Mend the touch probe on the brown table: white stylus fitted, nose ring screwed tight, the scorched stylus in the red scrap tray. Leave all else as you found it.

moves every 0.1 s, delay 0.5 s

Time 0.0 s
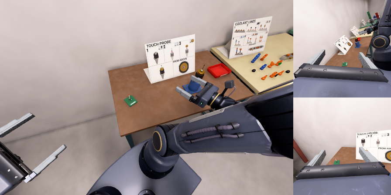C555 R545604340430507571571512570110e554537265 L437581274558508581571543445110e449539176 E458555

hold
B500498499
B498493498
B496487496
B494480494
B493473491
B491466489
B490461487
B488456486
B486450484
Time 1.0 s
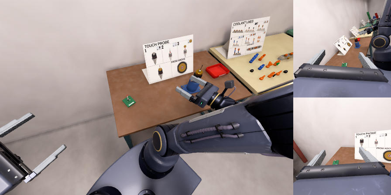C555 R545604340430507571571511569110e554537264 L437581274558507581571543445110e448539175 E458555

B485445482
B484441481
B483439481
B482435479
R501500500 B481432478
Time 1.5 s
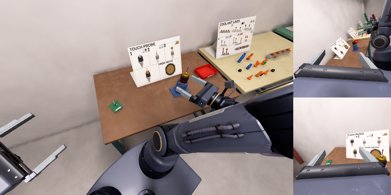C555 R545604340430507571571511569110e552537264 L437581274558507581571543445110e447539174 E458555

B481430477
B481430477
B480430477
B480429477
B480430477
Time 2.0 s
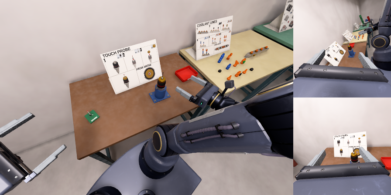C555 R545604340430507571571511569110e551537263 L437581274558507581571543445110e446539174 E458555

B481431478
B482434479
B482436479
B484442481
B484444482
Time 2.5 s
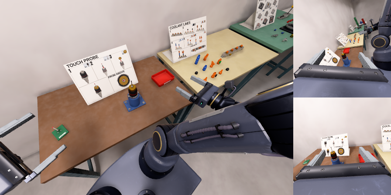C555 R545604340430507571571512569110e550537263 L437581274558508581571543445110e446539173 E458555

B486449484
B488455486
B489458487
B491466489
B492471490
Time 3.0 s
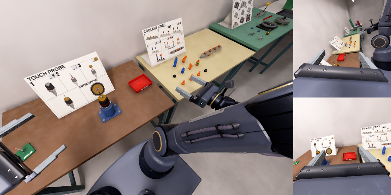C555 R545604340430507571571512570110e551537263 L437581274558508581571543445110e446539174 E458555

B494478492
B496485495
B498492498
hold
hold
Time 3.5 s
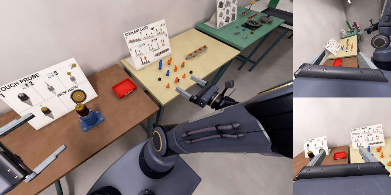C555 R545604340430507571571512570110e552537264 L437581274558508581571543445110e447539174 E458555

hold
hold
hold
E506499
E527498
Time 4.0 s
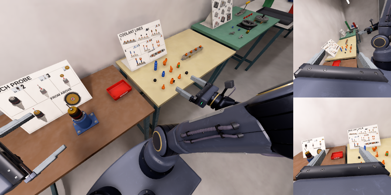C555 R545604340430507571571512570110e554537264 L437581274558508581571543445110e448539176 E458555

E559495
E592493
E619490
E632489
E631489
E613491
E582493
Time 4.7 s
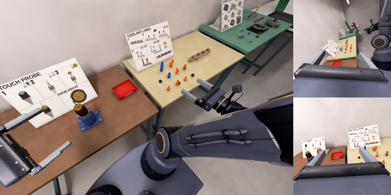C555 R555604336437507577577512562110e557538260 L441581280565508575566543438110e444539181 E464554

hold
hold
hold
hold
hold
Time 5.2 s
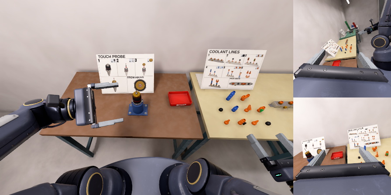C552 R610605282496507600599512503110e565539220 L485582306598508520515543411110e427540226 E501551

hold
hold
R503500504499500500500 L498502506499499502500
R508501509497500499500 L495504515497498505490
R516503516493499498500 L491508528495495509500
R524504523490499497496 L486512539493493512478
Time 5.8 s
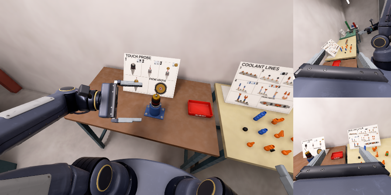C551 R617606264512507599598512487110e563539210 L498583308600508504500543410110e428541239 E510550

R530505531488499496500 L483516545491492515500
R533505538486499495494 L480520548490491517487
R534506543485498494500 L477525549489490519500
R532506545485498494500 L476528545488490520488
R527506547484498495500 L475532541488489520500
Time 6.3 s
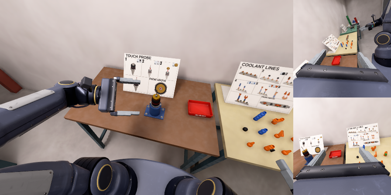C551 R621606268512512599599509487110e565538212 L496584315599515507501539408104e428540242 E510550

R521506549484498495496 L474534535489489520487
R514506551485497495500 L474536529489489521500
R508506552485497495500 L475537523489489521491
R502505553485497495500 L476536516489490519500
R495504552486496496496 L479532509490491517497
